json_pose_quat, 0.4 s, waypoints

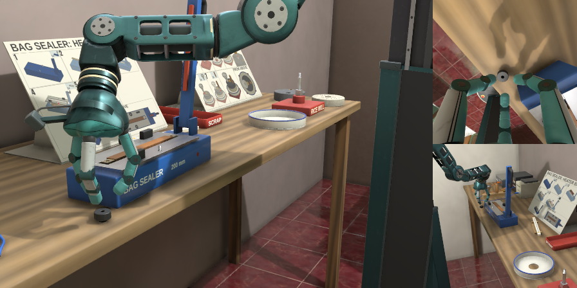R 518 -104 54, 0 0 -100, -51 -86 1, 38, tips 0 -27 152, 23 13 152, -24 14 152. Base. Camera 676 640 326, -42 -87 -26, -90 44 0
{"arm": {"position": [0.518, -0.104, 0.054], "rotation": [0.003, 0.964, -0.267, 0.000], "gripper": 0.038, "thumb": [0.000, -0.027, 0.152], "index": [0.023, 0.013, 0.152], "middle": [-0.024, 0.014, 0.152]}, "base": [0.000, 0.000, 0.000]}

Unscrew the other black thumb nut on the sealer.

{"arm": {"position": [0.506, -0.146, 0.107], "rotation": [0.005, 0.888, -0.460, 0.000], "index": [0.024, 0.014, 0.152]}}
